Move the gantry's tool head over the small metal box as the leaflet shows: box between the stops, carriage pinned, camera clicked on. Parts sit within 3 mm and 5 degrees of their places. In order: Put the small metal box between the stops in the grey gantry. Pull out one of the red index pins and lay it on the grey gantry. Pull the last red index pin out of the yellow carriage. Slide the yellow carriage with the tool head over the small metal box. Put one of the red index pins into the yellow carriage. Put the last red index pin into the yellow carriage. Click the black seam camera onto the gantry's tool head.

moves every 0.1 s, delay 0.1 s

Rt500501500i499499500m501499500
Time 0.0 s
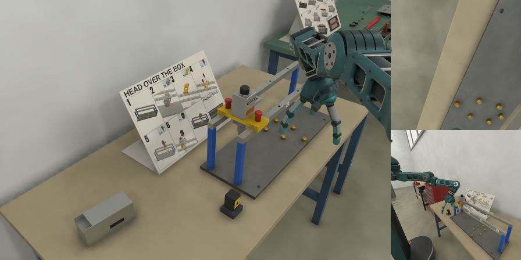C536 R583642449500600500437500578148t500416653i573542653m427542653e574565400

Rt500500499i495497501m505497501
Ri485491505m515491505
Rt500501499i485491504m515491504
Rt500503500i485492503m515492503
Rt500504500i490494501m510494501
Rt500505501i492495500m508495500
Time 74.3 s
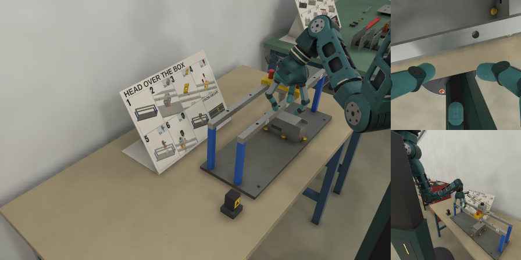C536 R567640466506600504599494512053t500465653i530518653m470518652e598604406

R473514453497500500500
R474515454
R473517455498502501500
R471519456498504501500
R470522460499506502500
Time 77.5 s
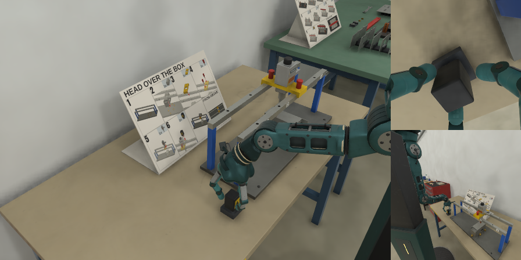C536 R527684421500600500598500481046t500470653i528516653m472516652e603605394

Rt500506500i496497500m504498500
Rt500506500i496497500m504498500
Rt500503499i496497500m504498500
Rt500500499i496497500m499500500
Ri496497500
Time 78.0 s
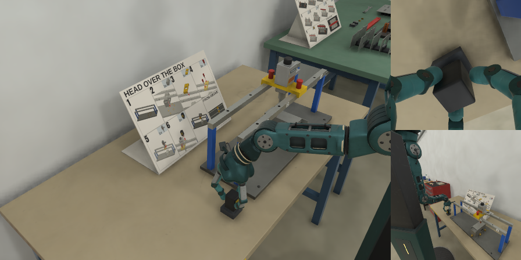C536 R527684421500600500598500481037t500473653i522513653m475515653e603605394

Ri496497500
R500499500i495497500
Ri495497500
Rt500504499i496497498m505497499
Rt500509497i490494494m512493496
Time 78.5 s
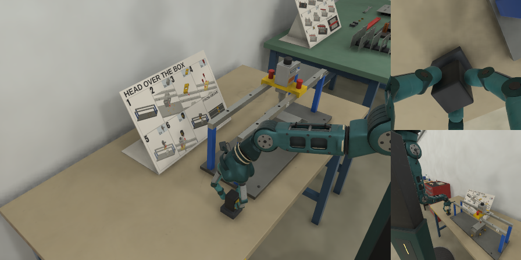C536 R527684421500600500598500481034t500473652i516510653m474515653e603605394

Rt500511496i489494493m513492495
Rt500512495i487493492m515492493
Rt500514494i486492492m517490492
Rt500514494i485491491m518489491
R500497500
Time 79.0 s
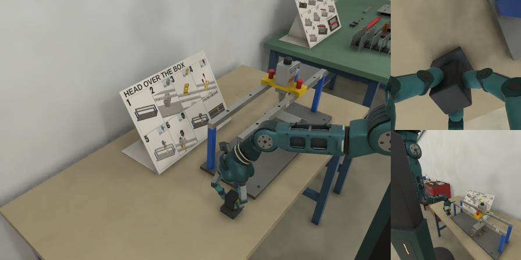C536 R527684421500600500598500481029t500475652i515508651m476514652e603605394

R500492500t500514494
R500486500i486491492
R500481500
R499479501t500515493i485491491m519489490
R495481503t500517492i482489489m522487489
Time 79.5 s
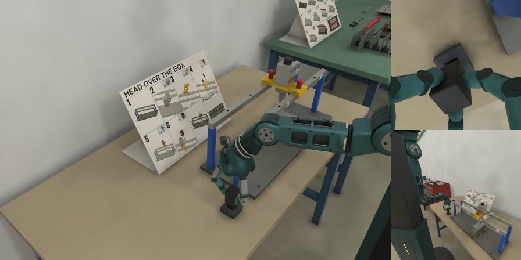C536 R527677421500600500598500481029t500475652i515508651m476514652e605605394

R488480508500499499500t500519491i480488487m524486487
R480474515500497499500t500520491i479487487m525485486
R477467522500496499500m525485486
R478462528500497500500m525485486
R484461534500498500500
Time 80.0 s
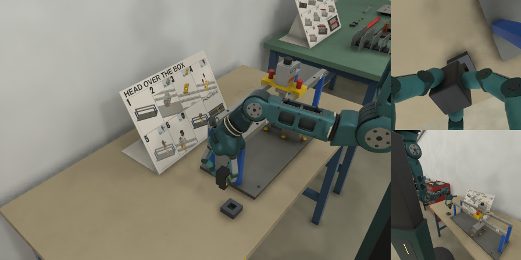C536 R518662430500600500599500485028t500476652i514508651m477514652e595605398

R494462538
R504465541499500499500
R513468543499502499500
R518471544500503499500
R522473544500503500500
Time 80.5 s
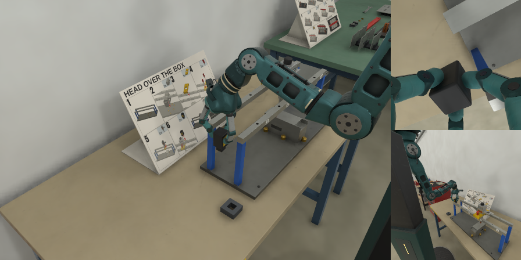C536 R521644452501600499599499484028t500476652i514508651m477514652e587603408

R524474544500503500500
R525476544t500520490i480488487m525484485
R525477544501502499500
R525478544501502499500i480488487
R526478544500502500500i480487488m525484486
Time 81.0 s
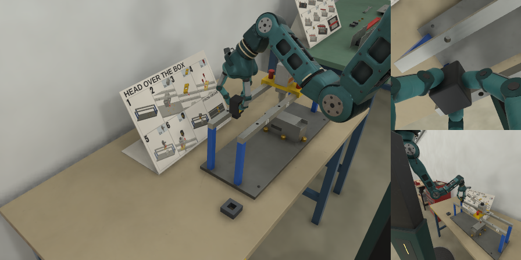C536 R535631475501600500598499480028t500476651i514508651m477514651e585599420

R526479545500502500500i481487488m525484486
R526479545501502500500i481487488m525484486
R526479544501502500500i481487487m525484485
R527479544i481487487m525484485
R528479544501502499500i481487488m525484486
